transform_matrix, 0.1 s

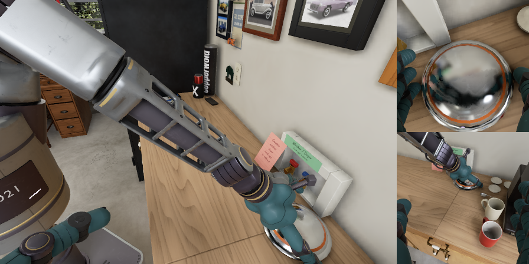R 703 -57 309, 40 84 -36, 91 -41 3, 202, tips 0 -119 232, 37 116 235, 0 116 235, -37 116 235. L 937 364 37, 57 38 -73, 46 -88 -11, 194, tips 0 116 231, 37 -101 235, 0 -106 234, -37 -104 234. Camera 831 -95 602, -39 73 -56, 88 47 1
right matrix: 0.122 0.909 0.398 0.703 0.345 -0.414 0.842 -0.057 0.931 0.035 -0.364 0.309; gripper: 0.202; thumb: 0.000 -0.119 0.232; index: 0.037 0.116 0.235; middle: 0.000 0.116 0.235; ring: -0.037 0.116 0.235
left matrix: 0.685 0.459 0.565 0.937 0.277 -0.882 0.382 0.364 0.674 -0.105 -0.732 0.037; gripper: 0.194; thumb: 0.000 0.116 0.231; index: 0.037 -0.101 0.235; middle: 0.000 -0.106 0.234; ring: -0.037 -0.104 0.234

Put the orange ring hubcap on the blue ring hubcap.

right matrix: 0.121 0.909 0.398 0.703 0.346 -0.414 0.842 -0.057 0.931 0.035 -0.365 0.309
left matrix: 0.686 0.459 0.565 0.938 0.276 -0.882 0.381 0.363 0.673 -0.106 -0.732 0.036; gripper: 0.188; thumb: 0.000 0.111 0.234; middle: 0.000 -0.100 0.235; ring: -0.037 -0.103 0.235
